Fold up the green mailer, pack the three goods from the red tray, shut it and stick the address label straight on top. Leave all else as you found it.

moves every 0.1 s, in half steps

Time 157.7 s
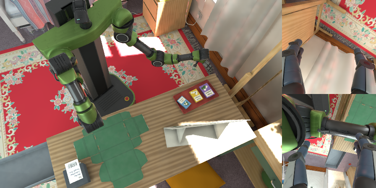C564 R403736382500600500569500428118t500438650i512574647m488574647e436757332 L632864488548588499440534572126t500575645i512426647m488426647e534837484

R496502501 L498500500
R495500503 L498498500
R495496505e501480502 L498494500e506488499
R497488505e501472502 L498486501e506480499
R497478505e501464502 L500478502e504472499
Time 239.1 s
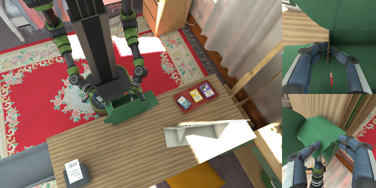C564 R441813378559568457450573546048t500468644i512532646m488533646e366758483 L499824379528563427406503467000t500505644i512491646m488492647e478763504

R505506495474502506500t500494502
R506506493474498504500t500500501i500499500m500498500
R503506495479498503500t500506498i500496499m500496499
Rt500507498i500497499
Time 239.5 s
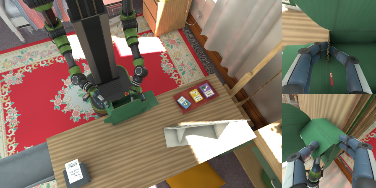C564 R442813377557563447448578535051t500465646i512532646m488534647e365758482 L499824379528563427406503467000t500505644i512491646m488492647e478763504

R500504498
hold
hold
R504504499510488492500
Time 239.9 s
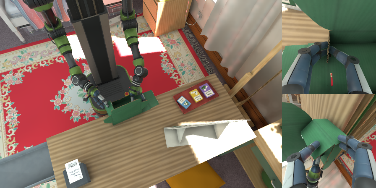C564 R442813376557562446448578534047t500468645i512530646m488534646e365758482 L499824379528563427406503467000t500505644i512492646m488492647e478763504

R506506499520478486500
R513508499528476496500
R515510499527480515500
R517510498525486533500
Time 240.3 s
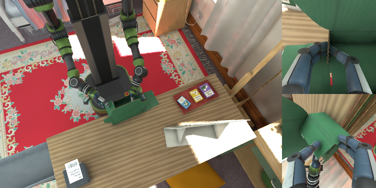C564 R444814377563568462443573538044t500470644i512530646m488532646e369759479 L499824379528563427406503467000t500505644i512491646m488492647e478763504

R517508496523488542500
R518508492522492546500
R517508490522494544500t500497501i500502501m500501500
R517508490523496542500t500495501i500503501m500502500
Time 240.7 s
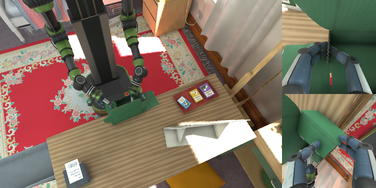C564 R446815376544586475425551542046t500469645i512532646m488533646e369761474 L499824379528563427406503467000t500505644i512491646m488492647e478763504

R515508489522498538500t500494502m500502501
R508508492516500528500t500495501i500501501
hold
R501506496504500507500t500498500i500499500
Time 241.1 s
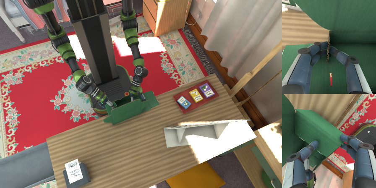C564 R448815376531594483418535545054t500464646i512535647m488535647e372762467 L499824379528563427406503467000t500505644i512492646m488492647e478763504

hold
hold
Ri500498500m500498500
R500508498504500507500t500502500
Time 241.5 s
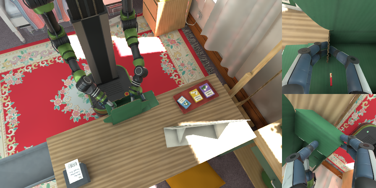C564 R448815375530594483417534545055t500464645i512535647m488535647e372762466 L499824379528563427406503467000t500505644i512491646m488492647e478763504

R504512501510498519500t500511498i500492498m500491498
R504516501516496528500t500520495i500485497m500485497
R503516503519496533500t500526492i500479495m500479495
R501516502517496533500
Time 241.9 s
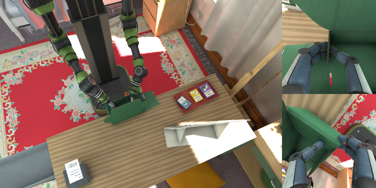C564 R447817376515598492412517545031t500481641i512529645m488528645e375762461 L499824379528563427406503467000t500505644i512491646m488492647e478763504

R501512502515494530500t500517495i500479495m500480495
R503512503512494526500t500512497i500479495m500480495
R501512502511492523500t500507499i500482496m500483496
R502512500511492521500i500483495m500484496
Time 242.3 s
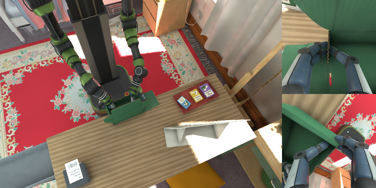C564 R447819377500600499409500541014t500490639i512522645m488520644e379763455 L500824379528563427406503466000t500505644i512491646m488492647e478763504

R502512500510492519500t500501500i500489497m500490497
R502512500510492519500t500503499i500487496m500489497
R500512502508492516500i500488497m500491497
R498514501507492514500t500504498i500487496m500490497
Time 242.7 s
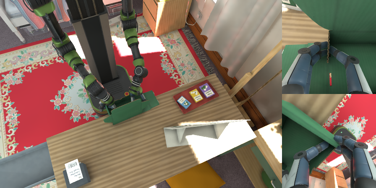C564 R446820377489599504408488536011t500491639i512519644m488517644e383762450 L500824379528563427406503466000t500505644i512491646m488492647e478763504

R497516503505492512500t500509497i500483495m500486496
R495516503504490511500t500510497m500487497
R495518503504490511500i500484496
R498516501502492507500t500506498
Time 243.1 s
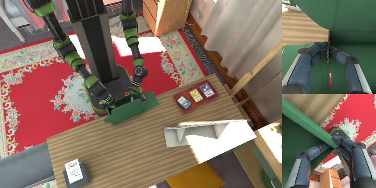C564 R445821378481598505407481531000t500496638i512515643m488511643e385762448 L500824379528563427406503467000t500505644i512491646m488492647e478763504

R498514500503496505500
Ri500487496
R500510500t500503499
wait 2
R500512500m500494499
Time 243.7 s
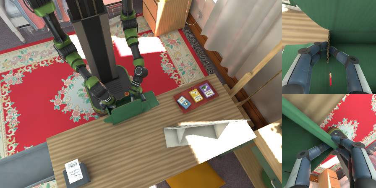C564 R445821378479598506407479529000t500497638i512514643m488510643e385762447 L500824379528563427406503467000t500505644i512491646m488492647e478763504

R500514500 L495524503
R500518500
R500518500m500494498
Rt500502500 L496526501
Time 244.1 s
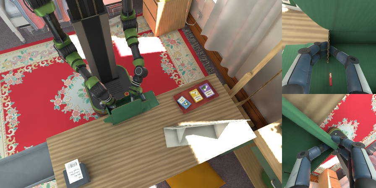C564 R445822378479598506407479529000t500497638i512514644m488510643e385762447 L500824379528563427406503466000t500505644i512491646m488492647e478762504

Rt500501500i500488496m500495498
R500514498t500500501
Ri500489496m500496498
Rm500496499
hold
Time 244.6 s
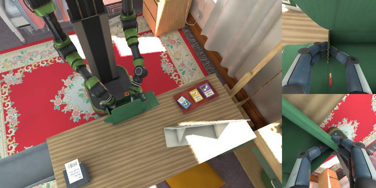C564 R445823378479598506407479529000t500496639i512514643m488510643e386762447 L500824379528563427406503466000t500505644i512491646m488492647e478763504

hold
R500516498
R500520498
R500524500
R500522498t500505499i500486496m500492498
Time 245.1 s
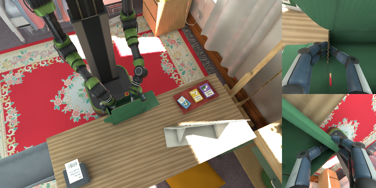C564 R445824378479598506407479529000t500496639i512514643m488510643e386762447 L500824379528563427406503466000t500505644i512491646m488492647e478763504

R500518498
hold
Rt500502500m500493498
Rt500499501i500489497m500495499
Rt500498502i500490497m500496499
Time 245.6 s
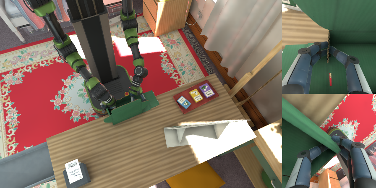C564 R445825378479598506407479529000t500496640i512514644m488510644e386762447 L500824379528563427406503466000t500505644i512491646m488492647e478763504

Rt500497502i500491498m500498500
Rt500497502i500492498m500499500
Rt500497501i500494498m500500501
R502506499499500498500t500499500i500497499m500499500
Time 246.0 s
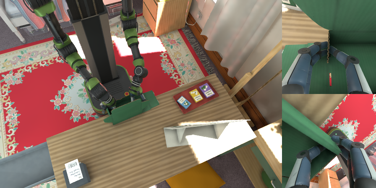C564 R445825378479598506407479529003t500493642i512514645m488512645e386762447 L500824379528563427406503466000t500505644i512491646m488492647e478763504

R505502497499500496500t500502499i500500499
R507498498t500501499i500501500m500500499
R507496498499500496500t500499500i500502500m500502499
R505494497499500496500t500498500
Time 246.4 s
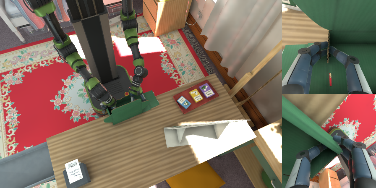C564 R446825378481598506406480529008t500492641i512519645m488515645e386762447 L500824379528563427406503466000t500505644i512491646m488492647e478763504

hold
Rt500499500
hold
R500502498i500497499m500497499
hold
Ri500496498m500496498
hold
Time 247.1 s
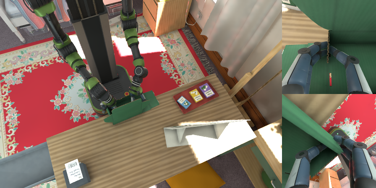C564 R446824378482598505406482529010t500491641i512519645m488516645e385762447 L500824379528563427406503466000t500505644i512491646m488492647e478763504

Rt500494503i500499500m500500501
R498500500t500499502i500496500m500497500
R494500501t500507498i500491498m500492498
R491500502t500518491i500485495m500485494
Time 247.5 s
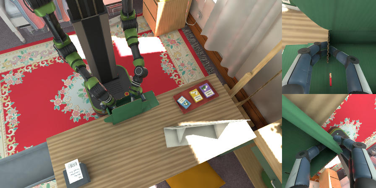C564 R445824378482598505406482529007t500492642i512517645m488514645e385762448 L500824379528563427406503466000t500505644i512491646m488492647e478763504

R489502504t500518490i500484494m500485494
R491500502t500514492i500484494m500485494
R491500502t500511495i500485495
R491502502
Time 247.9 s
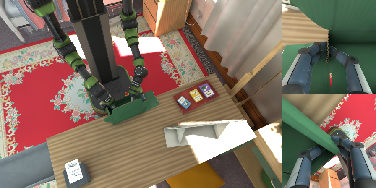C564 R445824379482598505406482529000t500496640i512513645m488509644e384762449 L500824379528563427406503466000t500505644i512491646m488492647e478763504

Rt500513494
Rt500515492i500486494
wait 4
R494504501489496495500
R493504502476492490500
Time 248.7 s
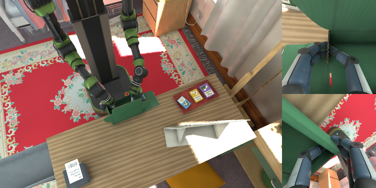C564 R444824379483598504406483529000t500496641i512513645m488508644e384762449 L500824379528563427406503467000t500505644i512491646m488492647e478763504

R493504504466488488500
R495504503464486487500
R495504503464486487500
R496506501462486487500i500486494m500490497
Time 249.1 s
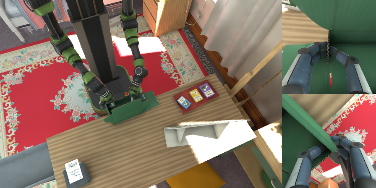C564 R444824379490598484403494524000t500496641i512513645m488508643e377763458 L500824379528563427406503467000t500505644i512491646m488492647e478763504

R496504501462486487500
R498504501462486489500t500514493i500487494m500492498
R498504501473490492500t500510495i500489495m500495499
R500504500t500512494i500487494m500493498
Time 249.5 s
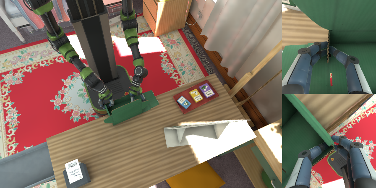C564 R444824379499594465401505517000t500496641i512514646m488508644e370762465 L499824379528563427406503467000t500505644i512491646m488492647e478763504

R500504498492498498500t500514492i500484493m500491497
Rt500516491i500483492m500490496
Rt500515491
hold
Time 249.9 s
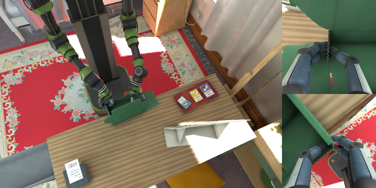C564 R444824379499593463401506516000t500496641i512514646m488509644e370762466 L499824379528563427406503467000t500505644i512491646m488492647e478763504

R499502498500496500500t500508496i500491497m500495499
R497502495506494501500t500499500i500499500m500499500
R496500493512490503500t500498500i500501500m500501500
R494500492516488504500t500497500i500503500m500503500
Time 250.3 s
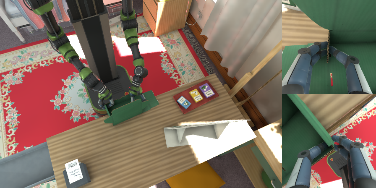C564 R444824378500594467401504513001t500494642i512515646m488510644e371762465 L500824379528563427406503467000t500505644i512491646m488492647e478763504

R492500492515486506500t500500499i500500499m500501500 L495526503
R492500492515486506500t500499500i500501500m500502500 L495528503
R492500490515482508500t500489501i500508500m500509501
R493498486514474511500t500484502i500507500m500510501
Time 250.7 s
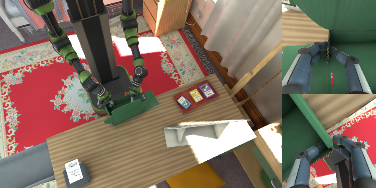C564 R443824377499597475400500504014t500486643i512519646m488515645e374762462 L500824379528562427406503467000t500505644i512491646m488492647e478763504

R496496481511464515500t500483502i500506500m500509501
R499498477508452518500t500485502i500503500m500507501
R504496474503446521500t500488501i500504500m500506501
R507494471500444527500t500491501 L497530503
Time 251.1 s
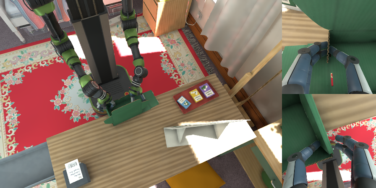C564 R443823374495597477403489477039t500468645i512525646m488524646e379763455 L500824379528562427406503467000t500505644i512491646m488492647e478763504

R508494473495446532500t500493501i500504501m500505501
R510492474490448535500t500501500
R512492474485448538500t500504500i500503500m500504500
R514490475482450539500t500505500
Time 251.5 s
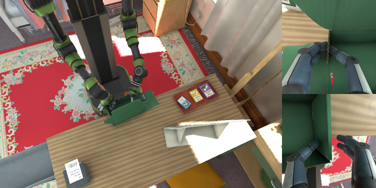C564 R444821369484593467419468450045t500466646i512528647m488528647e385762447 L500824379528562427406503467000t500505644i512491646m488492647e478763504

R516490475482450539500t500503500i500503500m500504500 L495530503
R516490477482452539500i500503500
R513492480484460533500m500502500
hold
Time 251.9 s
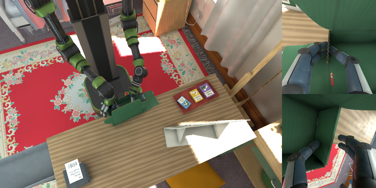C564 R447818366475585453444448436047t500467646i512531647m488531647e390761443 L500824379528562427406503467000t500505643i512491646m488492647e478763504

R501500494496490509500
Rt500502499
hold
hold
R504500493492482508500t500501500i500502500m500502500
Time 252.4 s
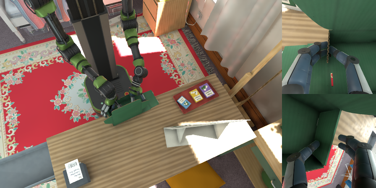C564 R447818365474584451446446435047t500467645i512531647m488531646e391761443 L500824379528562427406503467000t500505643i512491646m488492647e478763504

R509494488483464519500t500498500i500504500m500504500
R516492485477450525500t500497500
R516492483477448527500t500497500i500503500m500503500
R516492485479446526500
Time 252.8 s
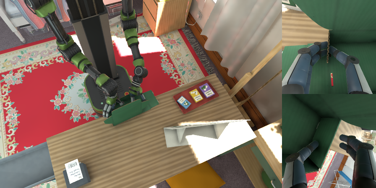C564 R449816363478575437469434432054t500463645i512535647m488535646e392761444 L500824379528562427406503467000t500505643i512491646m488492647e478763504

R515494489482444524500i500499500m500499500
R512496493485440521500t500505500i500496500m500497500
R509500496487440520500t500510499i500493499m500493499
R507502498491438519500t500517497i500488498m500488498
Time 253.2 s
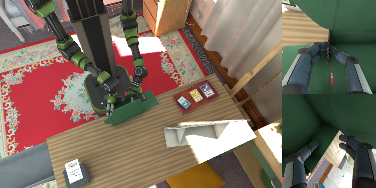C564 R452815361493566425502425434050t500465645i512532646m488532646e390761446 L500824379528562427406503467000t500505643i512491646m488492647e478763504

R506504499494440517500t500518495i500487497m500487497
R500508498499446514500t500497501i500503501m500503501
R495512497502456509500t500490503
R493510496503472505500t500486504
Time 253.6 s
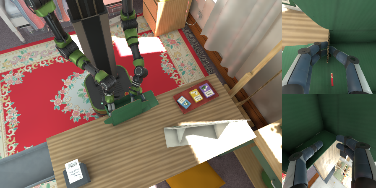C564 R454815361512565425529425440038t500473644i512528646m488528646e387762449 L500824379528562427406503467000t500505643i512491646m488492647e478763504

Rt500489502
R497506497t500492501
hold
hold
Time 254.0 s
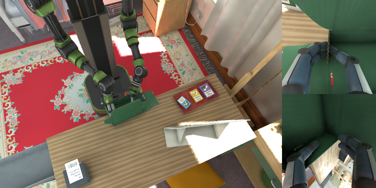C564 R453816361516565426533426442050t500464646i512531647m488531647e386762449 L500824379528562427406503467000t500505643i512491646m488492647e478763504

R496504499500500500500t500497500
Rt500498500
Rt500499500
R497508497502500500500t500501500i500498500m500499500
R495512497504500501500t500509498i500494499m500494499
R495514495506500501500t500515496i500489497m500489497
R495516495507500504500t500523493i500482496m500482496
